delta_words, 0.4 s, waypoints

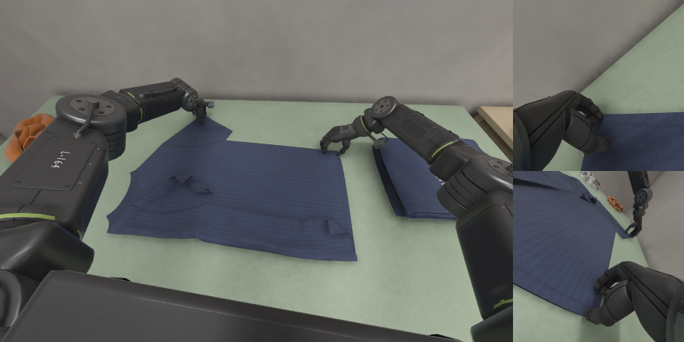R 261 532 459, 0 100 0, -97 0 25, 31, tips 12 17 104, 18 61 105, 3 61 105, -11 60 103, -23 64 92. L -212 532 633, 0 100 0, 4 0 -100, 30, tips 13 -18 104, 18 -61 105, 3 -60 105, -11 -61 102, -23 -62 92. Base. Head 9 54. Camera 1345, 0 81 58, 100 0 0

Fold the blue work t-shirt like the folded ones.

R left 8 down 3 away 2 tipaway 0 close 11t500505500i500493500m500493500r500491500l500492500 L down 3 near 8 tipaway 0 close 12t500494500i500507500m500508500r500510500l500508500 B500500500
